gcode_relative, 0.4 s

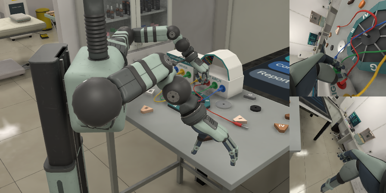R 376 -302 201, 0 0 -100, 95 -30 0, 81, tips 13 -10 103, 18 89 104, 3 90 105, -11 90 102. L 465 455 69, 22 20 -95, -69 72 -1, 10, tips 15 -24 105, 24 -44 106, 8 -50 106, -8 -36 47. Base. Camera 223 -993 718, -2 89 -45, 100 1 -3

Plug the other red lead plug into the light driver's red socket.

T1 G91 G1 X0.6 Y0.0 Z-0.2
T2 G91 G1 X15.5 Y-55.0 Z9.8 A-1.8 B2.1 C-15.1 S26.4
T2 M100 (thumb) -2.1 2.5 -0.5
T2 M100 (index) -2.8 -9.3 -0.8
T2 M100 (middle) -1.6 -4.2 -0.4
T2 M100 (ring) 0.0 2.5 6.9
M100 (base) -0.2 -0.2 0.0
